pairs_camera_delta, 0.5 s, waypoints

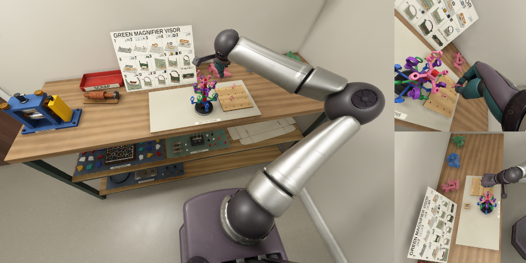R 108 -254 715, 27 47 84, -20 -83 52, 0, tips 15 41 124, 17 51 125, 6 44 66, -10 41 59, -21 40 53. Base. Camera 642, 0 -57 -82

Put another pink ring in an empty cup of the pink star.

position x=-54 y=-22 z=-29 rotation rx=+0.8 ry=-0.2 rz=-0.4 grip=+1 thumb thumb_x=+1 thumb_y=+6 thumb_z=-1 index index_x=+1 index_y=-7 index_z=-2 middle middle_x=+0 middle_y=+0 middle_z=+0 ring ring_x=+0 ring_y=+0 ring_z=+0 little little_x=+1 little_y=-1 little_z=+0 | base forward=+0 left=+0 turn_left=+0.0
